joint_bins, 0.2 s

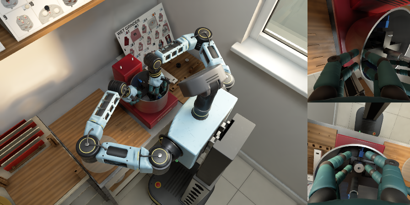R joints 96 42 -88 120 107 -96 -20, 343 -114 226, -19 -2 -98, -16 99 1, 29, tips 19 -23 131, 19 23 131, -19 23 131, -19 -23 131. L joints 92 36 -90 109 -78 65 -25, 420 -10 212, -4 -46 -89, -8 -88 46, 0, tips 19 8 131, 19 -6 130, -19 -6 130, -19 8 130. Torso joints 751. Base. Camera -90 482 1311, 32 -41 -85, -78 -63 1

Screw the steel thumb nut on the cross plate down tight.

128 125 128 129 123 121 85 44 128 132 128 128 124 128 128 124 128 128 132 128 128 128 128 128 128 128 128 0 128 128 128 128 128 128 128 128 128 128 128 128 128 128 128 128
